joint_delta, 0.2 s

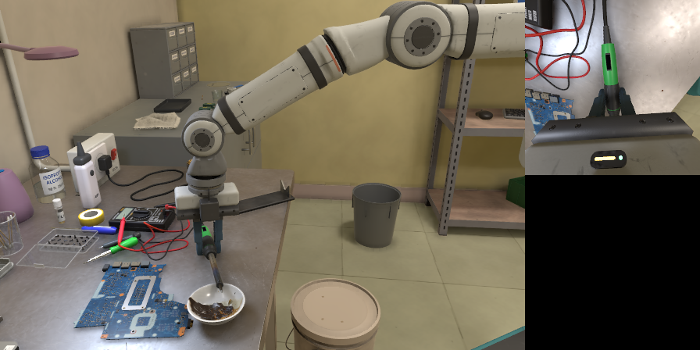R joints 20 82 37 2 58 78, 769 -258 18, 6 0 -100, -99 16 -6, 23. Torso joints 554. Camera 928 409 452, -35 -85 -39, -92 40 -3

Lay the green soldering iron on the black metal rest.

R499469530494499504477
